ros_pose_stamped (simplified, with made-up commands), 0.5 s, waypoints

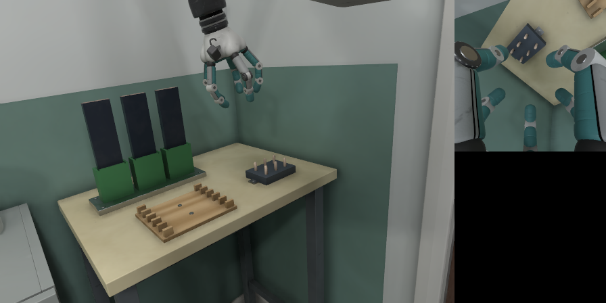R 453 -406 234, -13 -23 -97, 84 -54 2, 81, tips 0 -55 147, 43 -14 147, 26 36 147, -27 37 147, -42 -14 147. Base. Camera 86 246 337, 51 -80 -31, -86 -50 -10
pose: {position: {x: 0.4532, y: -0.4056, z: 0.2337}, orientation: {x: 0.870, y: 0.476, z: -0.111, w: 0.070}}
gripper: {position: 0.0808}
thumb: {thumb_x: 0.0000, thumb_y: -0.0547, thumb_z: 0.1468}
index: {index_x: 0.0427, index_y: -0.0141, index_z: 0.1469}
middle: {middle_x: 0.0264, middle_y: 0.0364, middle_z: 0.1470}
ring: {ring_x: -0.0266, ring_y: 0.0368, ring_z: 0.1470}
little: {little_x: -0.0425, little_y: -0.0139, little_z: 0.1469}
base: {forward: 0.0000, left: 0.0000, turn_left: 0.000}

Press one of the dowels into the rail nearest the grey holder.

pose: {position: {x: 0.4128, y: -0.4335, z: 0.1228}, orientation: {x: 0.904, y: 0.427, z: -0.016, w: 0.007}}
gripper: {position: 0.0396}
thumb: {thumb_x: 0.0000, thumb_y: -0.0342, thumb_z: 0.1469}
index: {index_x: 0.0211, index_y: -0.0066, index_z: 0.1471}
middle: {middle_x: 0.0132, middle_y: 0.0179, middle_z: 0.1471}
ring: {ring_x: -0.0133, ring_y: 0.0182, ring_z: 0.1471}
little: {little_x: -0.0208, little_y: -0.0065, little_z: 0.1471}
base: {forward: -0.0001, left: 0.0000, turn_left: 0.000}
